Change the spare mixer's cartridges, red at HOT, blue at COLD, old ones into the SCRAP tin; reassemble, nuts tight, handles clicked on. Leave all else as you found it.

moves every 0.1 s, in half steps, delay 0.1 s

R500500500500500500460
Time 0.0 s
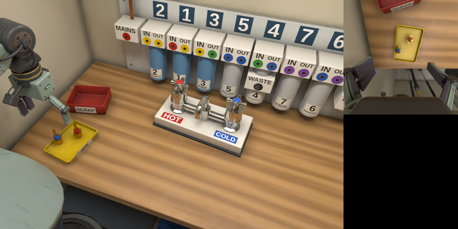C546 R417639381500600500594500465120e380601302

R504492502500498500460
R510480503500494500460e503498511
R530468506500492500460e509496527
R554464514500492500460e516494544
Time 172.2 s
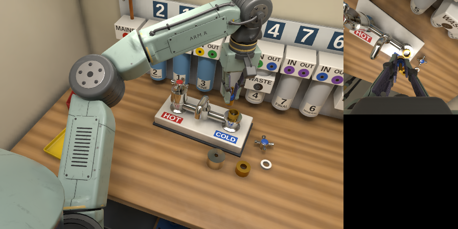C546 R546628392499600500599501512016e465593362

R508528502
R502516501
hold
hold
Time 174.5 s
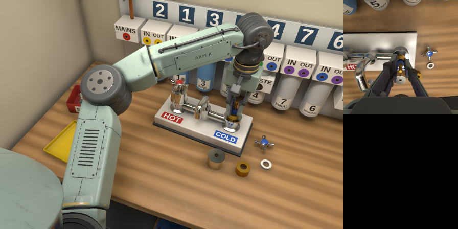C546 R549642392500600500588500453015e466603367

hold
R500502500
R500498500500500500514
hold
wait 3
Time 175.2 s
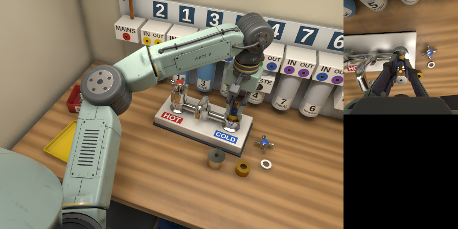C546 R550642392500600500587500451015e466603367

hold
hold
hold
hold
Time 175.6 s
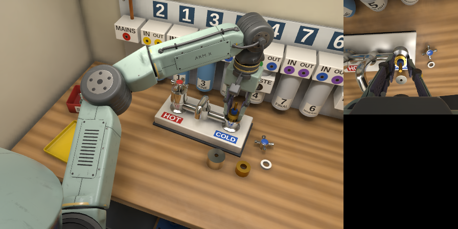C546 R549642392500600500587500451030e466603367

hold
R500484500
R500466500
R500446500e514472487
R502440496e517468484
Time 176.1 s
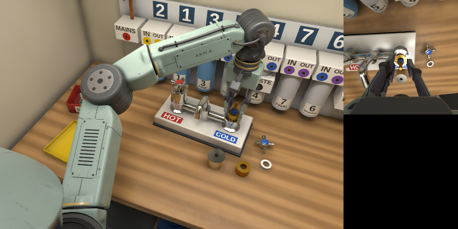C546 R550638392500600500587500451030e467602366

R509448487500498500500e519472485
R521468472500498500516
R539490450
R552510430
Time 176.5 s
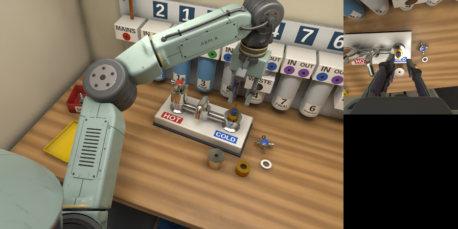C546 R551628390500600500588500452030e470596363

R560530418500498500500e533502497
R560546418e534508499
R556562425e532518503
R548576437e528530507
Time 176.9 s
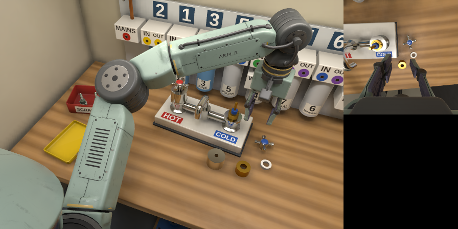C546 R563633374500600500588500453046e477597362

R535582453500498500500e521532508
R524580467e515532510
R514564482e504526509
R506546492498500499500
